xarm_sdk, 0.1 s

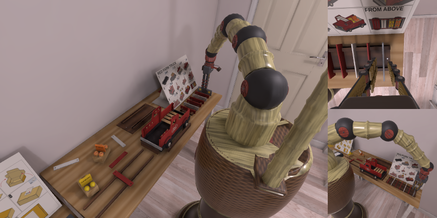R 256 -748 83, 0 0 -100, -26 -96 0, 30. Base. Camera 178 557 799, 25 -76 -60, -95 -32 1
arm.set_servo_cartesian([255.6, -747.9, 82.5, 179.9, -0.1, -15.3])
arm.set_gripper_position(193)
base.move(0.0, 0.0, 0.0)

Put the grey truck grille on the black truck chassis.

arm.set_servo_cartesian([256.5, -749.2, 72.5, 179.9, -0.1, -15.4])
base.move(0.0, -0.1, 0.0)
